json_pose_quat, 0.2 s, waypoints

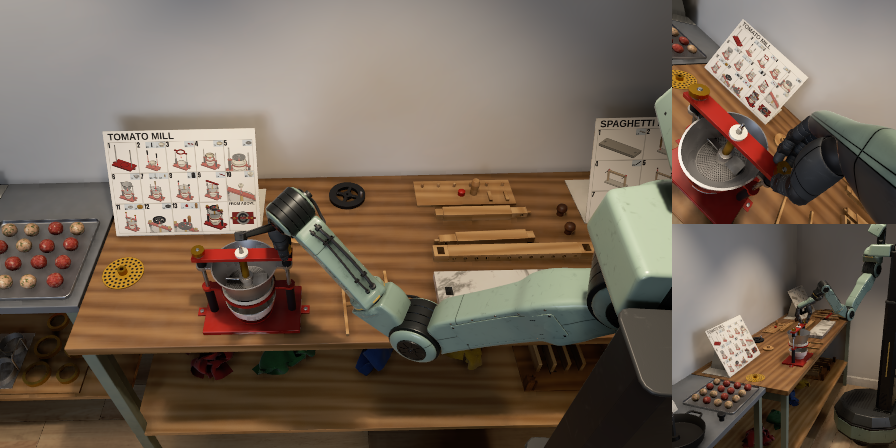R 379 570 1041, 1 0 -100, 97 25 1, 17, tips 20 36 148, 31 70 149, 7 75 150, -13 51 67. Base. Camera -423 374 1948, 70 7 -72, 8 -100 -2
{"arm": {"position": [0.379, 0.570, 1.041], "rotation": [0.001, 0.611, 0.792, 0.004], "gripper": 0.017, "thumb": [0.020, 0.036, 0.148], "index": [0.031, 0.070, 0.149], "middle": [0.007, 0.075, 0.150], "ring": [-0.013, 0.051, 0.067]}, "base": [0.000, 0.000, 0.000]}

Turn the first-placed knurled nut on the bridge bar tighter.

{"arm": {"position": [0.379, 0.568, 1.042], "rotation": [-0.001, 0.606, 0.796, 0.000], "gripper": 0.003, "thumb": [0.023, 0.053, 0.143], "index": [0.029, 0.062, 0.147], "middle": [0.007, 0.064, 0.145]}}
